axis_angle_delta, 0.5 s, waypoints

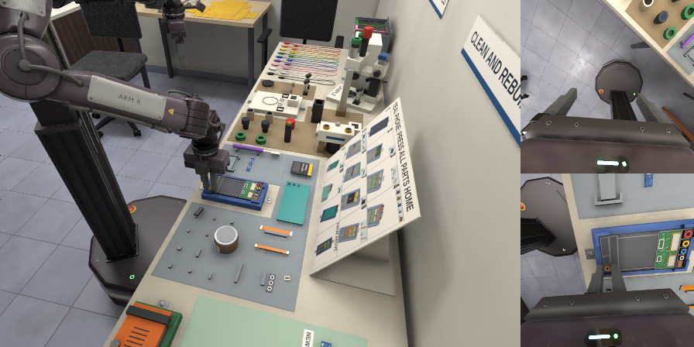R 266 -305 38, 0 0 -100, 85 -53 0, 14. L 268 149 236, 0 0 -100, 0 -100 0, 110. Base. Camera 200 -932 652, 24 70 -68, 95 -30 2

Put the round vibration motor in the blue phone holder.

right position: 0.2 -0.1 0.3; rotation: -0.42 -0.90 0.13 0.2
left position: 0.0 0.0 0.0
base: 0.0 0.0 0.0
